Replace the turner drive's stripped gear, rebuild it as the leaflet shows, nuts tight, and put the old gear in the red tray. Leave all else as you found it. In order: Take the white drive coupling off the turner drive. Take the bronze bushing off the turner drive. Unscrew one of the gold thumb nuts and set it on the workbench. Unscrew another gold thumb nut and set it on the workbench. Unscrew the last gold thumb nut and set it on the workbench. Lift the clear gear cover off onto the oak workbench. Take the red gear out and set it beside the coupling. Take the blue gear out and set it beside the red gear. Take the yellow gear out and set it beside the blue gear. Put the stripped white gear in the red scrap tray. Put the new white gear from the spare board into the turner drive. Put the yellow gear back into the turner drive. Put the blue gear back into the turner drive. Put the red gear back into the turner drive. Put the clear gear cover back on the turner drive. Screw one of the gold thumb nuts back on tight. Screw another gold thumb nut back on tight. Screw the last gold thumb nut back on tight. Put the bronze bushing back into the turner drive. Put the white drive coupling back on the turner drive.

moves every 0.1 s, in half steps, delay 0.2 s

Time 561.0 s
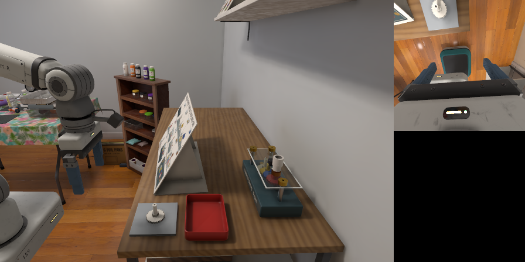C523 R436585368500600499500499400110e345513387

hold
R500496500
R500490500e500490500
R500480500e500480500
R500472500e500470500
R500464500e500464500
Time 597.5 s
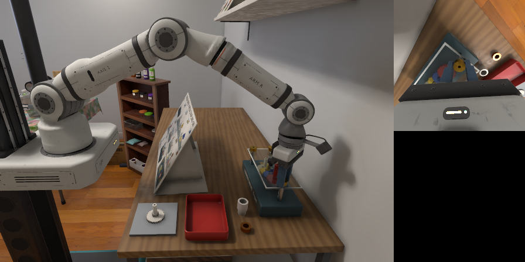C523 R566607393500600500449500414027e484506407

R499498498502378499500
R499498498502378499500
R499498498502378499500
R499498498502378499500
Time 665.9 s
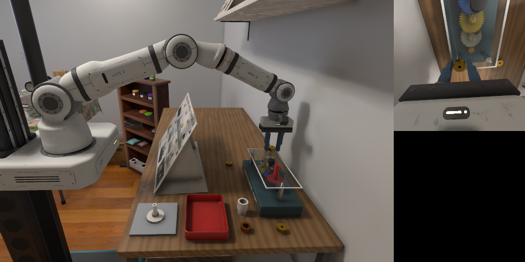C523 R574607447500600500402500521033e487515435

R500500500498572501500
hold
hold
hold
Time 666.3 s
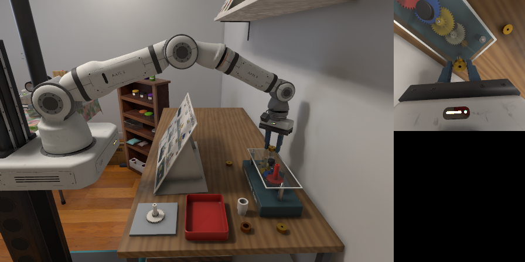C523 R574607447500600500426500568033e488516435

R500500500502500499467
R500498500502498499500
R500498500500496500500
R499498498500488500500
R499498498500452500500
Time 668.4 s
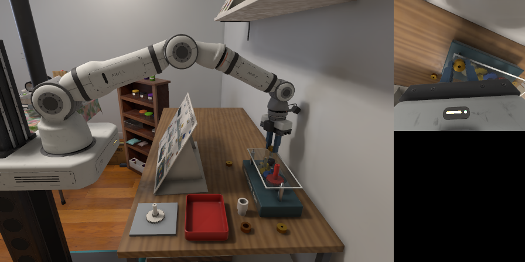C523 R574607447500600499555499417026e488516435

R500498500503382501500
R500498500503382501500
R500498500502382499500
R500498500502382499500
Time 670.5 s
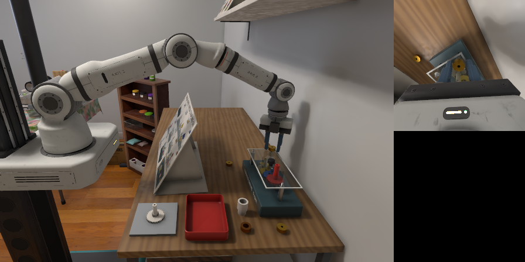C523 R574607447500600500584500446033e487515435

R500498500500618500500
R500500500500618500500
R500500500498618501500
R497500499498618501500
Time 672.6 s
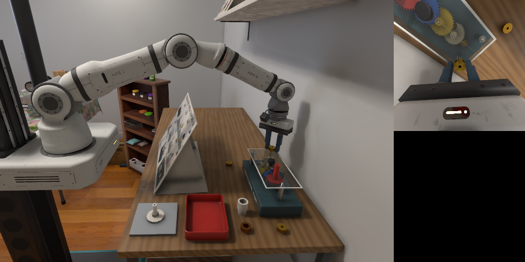C523 R574607447500600500426500567027e488515435

R500498500500412500500
R500498500500390500500
R500498500500384500500
R500498500502382499500
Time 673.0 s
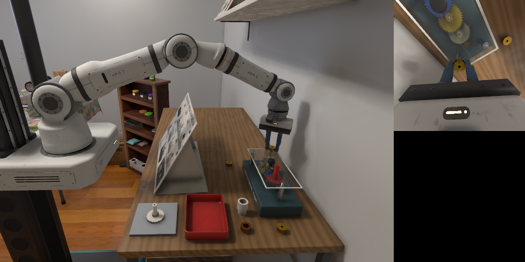C523 R574607447500600500408500539027e488515435

R500498500502382499500
R500498500502382499500
R500498500502382499500
R500498500502382499500
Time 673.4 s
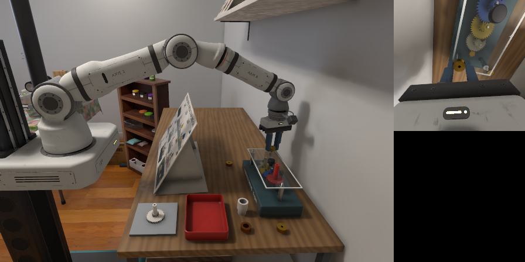C523 R574607447500600500415500448027e488515435

R500498500502382499500
R500498500502382499500
R500498500502382499500
R500498500502382499500
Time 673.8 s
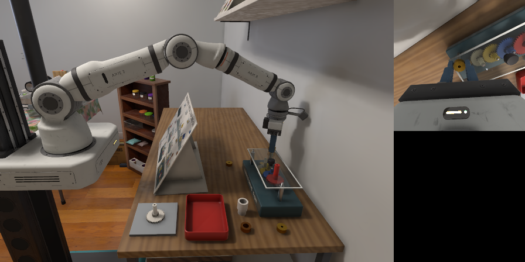C523 R574607447500600499483499401026e488515435

R500498500502382499500
R500498500503382501500
R500498500503382501500
R500498500503382501500
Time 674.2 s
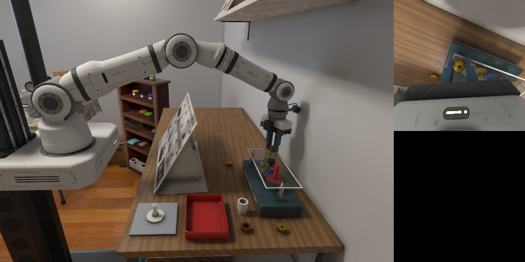C523 R574607447500600499555499416026e487515435

R500498500502380499500
R500498500502380499500
R500498500500382500500
R502498499502382499500
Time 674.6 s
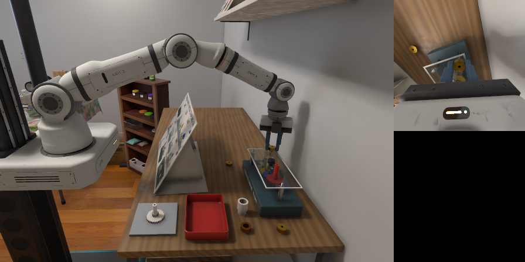C523 R574607447500600500599500487026e487515435

R502498499502390499500
R502498499500430500500
R502498499500472500500
hold
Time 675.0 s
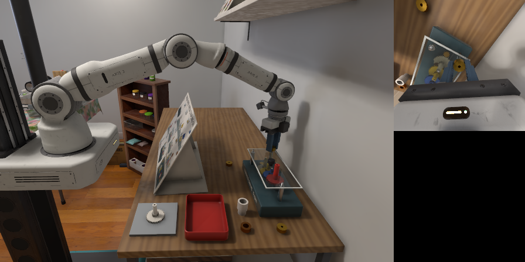C523 R574607447500600500576500565026e488515435

hold
R502498499500502500510
R502498499500512500507
R502498499500550500500
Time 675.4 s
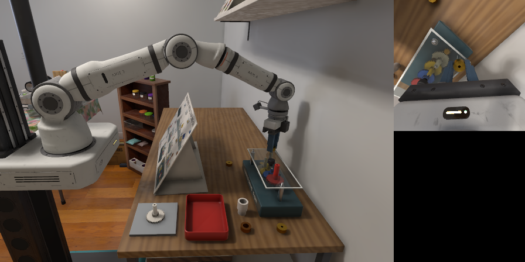C523 R574607447500600500567500574026e488515435

R499500498500590500500
R497500499500612500500
R498500501500618500500
R500500500498618501500
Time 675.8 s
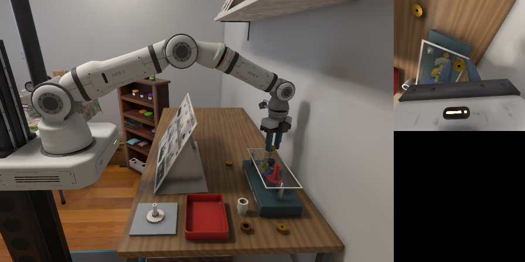C523 R574607447500600500592500538033e488515435

R500500500498618501500
R500500500500618500500
R498498501500618500500
R498500501500618500500
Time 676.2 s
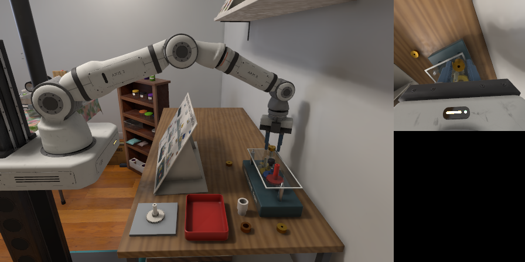C523 R574607447500600500584500446033e487515435

R500500500500618500500
R500500500501618502500
R499500498501618502500
R499500498498618501500
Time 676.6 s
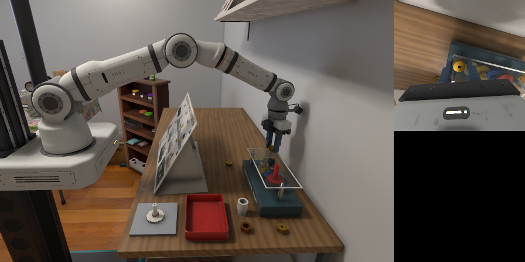C523 R574607447501600500525500403033e487515435

R500498500498618501500
R498498501500618500500
R500500500500618500500
R500500500500618500500
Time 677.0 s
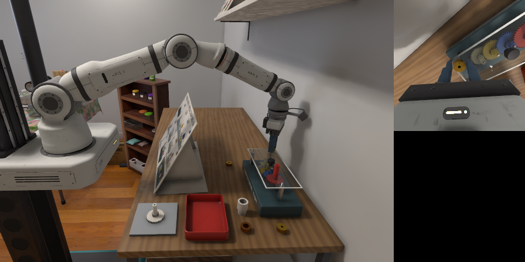C523 R574607447500600500435500424033e487515435

R500500500500618500500
R500498500500618500500
R500498500498618501500
R500500500498618501500
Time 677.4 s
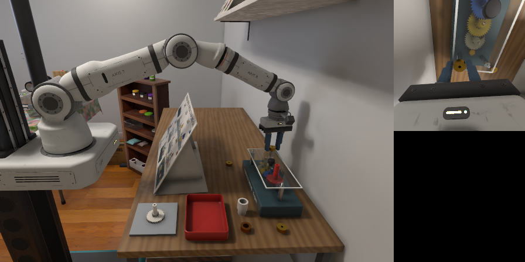C523 R574607447500600500401500489033e487515435

R500502500500610500500
R497500499500572500500
R497498499500528500500
R500498500
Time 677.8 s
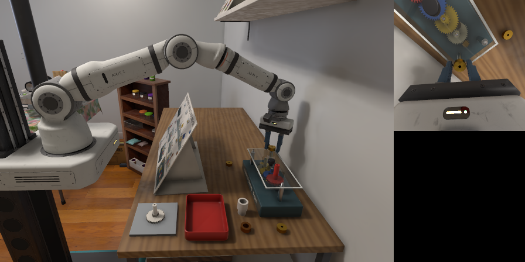C523 R574607447500600500425500566033e488515435

hold
R500500500500500500467
hold
R500500500500498500500
R502498499500496500500
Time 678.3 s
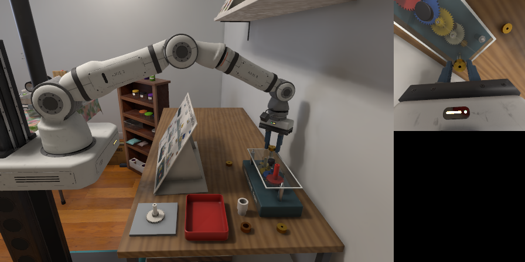C523 R574607447500600500426500568033e488515435

R502498499500486500500
R502498499500452500500
R502498499502414499500
R500498500502390499500
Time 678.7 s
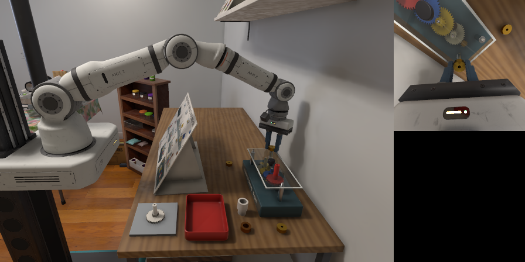C523 R574607447500600500421500562026e488516435

R500498500502382499500
R500498500502380499500
R500498500502382499500
R500498500502382499500
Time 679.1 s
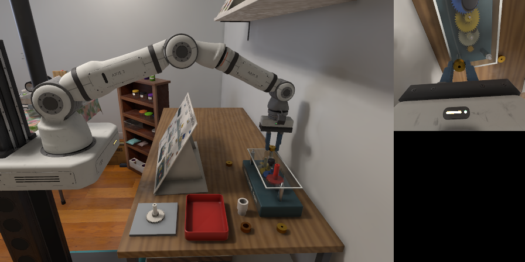C523 R574607447500600500400500499026e488515435

R500498500502382499500
R500498500502382499500
R500498500502382499500
R500498500502382499500
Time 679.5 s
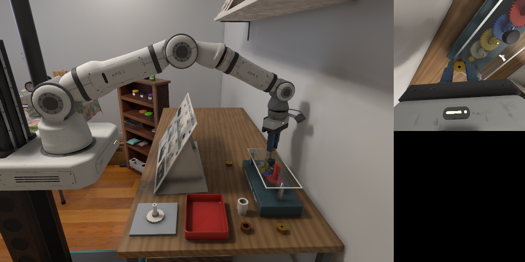C523 R574607447500600500444500417026e488515435

R500498500502382499500
R500498500502382499500
R500498500503382501500
R500498500503382501500
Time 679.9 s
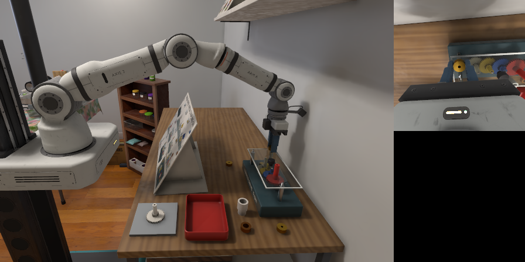C523 R574607447500600499515499401026e487515435

R500498500503382501500
R500498500502382499500
R500498500502382499500
R500498500502380499500
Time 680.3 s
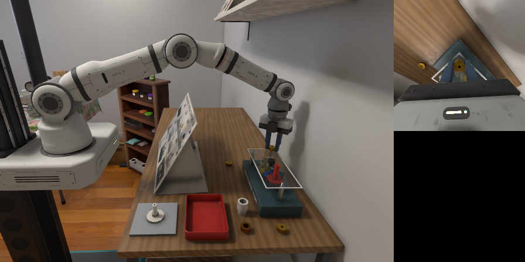C523 R574607447500600500590500456026e487515435

R502498499502380499500
R502498499500382500500
R502498499500390500500
R502498499502430499500
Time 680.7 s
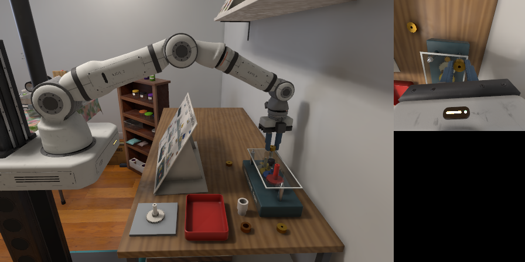C523 R574607447500600500595500530026e487515435

R502498499500472500500
hold
hold
R502498499500502500510
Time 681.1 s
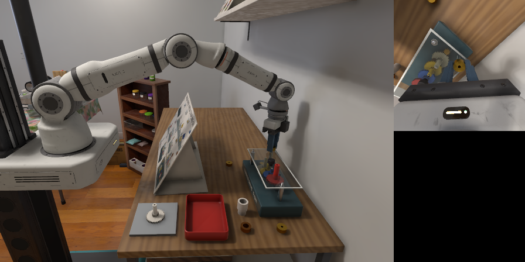C523 R574607447500600500567500574026e487515435

R502498499500512500507
R502498499500550500500
R499500498500590500500
R497500499500612500500
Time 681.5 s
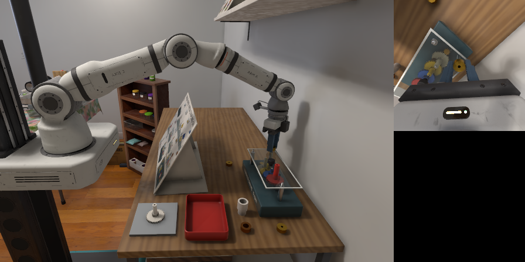C523 R574606447500600500569500572033e488515435

R498500501500618500500
R500500500500618500500
R500500500498618501500
R500500500499618503500
